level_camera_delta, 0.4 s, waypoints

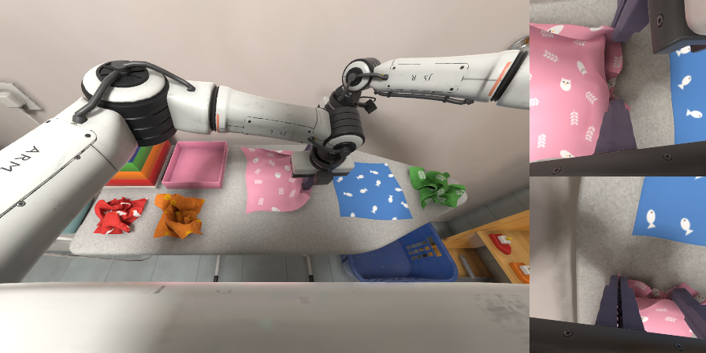R 142 435 398, -26 97 0, 0 1 -100, 3. L 125 449 284, -1 98 21, 100 0 5, 0. Base. Head 0 55. Camera 1345, 0 82 57, 100 0 0

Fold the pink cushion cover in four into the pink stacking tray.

R499501500500500500502 L500492500500500500500 B500500500 E500500
